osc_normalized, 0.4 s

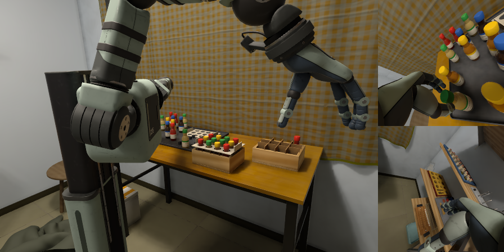R 470 -306 379, 0 0 -100, 100 0 0, 81, tips 13 -10 103, 18 89 104, 3 90 105, -11 90 102. L -143 736 119, 1 0 -100, 9 -100 0, 34, tips 12 -16 105, 20 -63 105, 5 -63 105, -8 -34 55. Base. Camera 310 -656 472, -11 96 -27, 99 10 -4

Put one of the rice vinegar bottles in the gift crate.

[0.000, 0.000, 0.000, 0.000, 0.000, 0.000, -1.00, 0.000, 0.000, 0.000, 0.000, 0.000, 0.000, 0.000, 0.000, 0.000, 0.000, 0.000, 0.000, 0.003, 0.003, -0.052, 0.000, 0.000, 0.000, 0.52, 0.001, -0.042, 0.000, 0.000, 0.038, 0.000, 0.000, 0.048, 0.000, 0.000, 0.000, 0.000, 0.000, 0.000, 0.000]
